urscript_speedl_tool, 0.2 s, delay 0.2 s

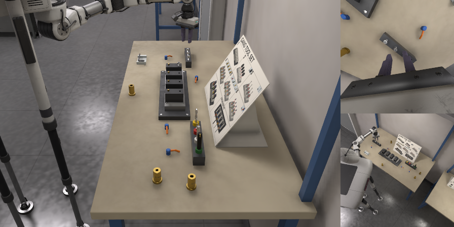R 84 620 1556, 0 100 0, -80 0 60, 30. Base. Camera 1610, 0 57 82, 100 0 0

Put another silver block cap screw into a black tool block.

speedl(in_tool([-0.042, 0.014, 0.066, 0.00, 0.00, -0.16]), a=5)
rq_move(186)
set_base([0.000, 0.000, 0.00])
